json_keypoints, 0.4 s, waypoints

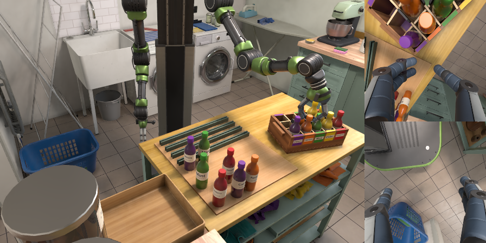R 99 -222 574, 9 -1 -100, 100 -1 9, 126, tips 0 -75 146, 12 74 147, -12 74 147. L 681 544 1080, -3 -5 -100, 65 76 -6, 33, tips 0 25 145, 12 -24 147, -12 -25 147. Base. Camera 1641 -101 1731, -83 8 -56, 8 100 1
{"right": {"points": [87.6, -221.3, 693.2, 26.0, -221.4, 566.9, 171.4, -222.8, 580.5], "thumb": [0.0, -74.9, 145.6], "index": [11.5, 73.7, 146.7], "middle": [-11.5, 73.7, 146.7]}, "left": {"points": [685.0, 549.3, 1199.7, 698.1, 563.6, 1078.4, 663.8, 523.6, 1081.4], "thumb": [0.0, 25.2, 145.2], "index": [11.5, -24.4, 146.7], "middle": [-11.5, -24.8, 146.8]}, "base": [0.0, 0.0, 0.000]}

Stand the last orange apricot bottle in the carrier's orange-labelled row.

{"right": {"points": [88.7, -224.8, 692.1, 26.9, -224.5, 565.9, 172.3, -225.9, 579.2], "index": [11.5, 73.6, 146.8], "middle": [-11.5, 73.6, 146.8]}, "left": {"points": [686.8, 544.2, 1201.0, 699.6, 559.1, 1079.7, 665.2, 519.0, 1082.6], "thumb": [0.0, 25.3, 145.2], "middle": [-11.5, -24.1, 146.8]}, "base": [41.0, -87.6, -0.112]}
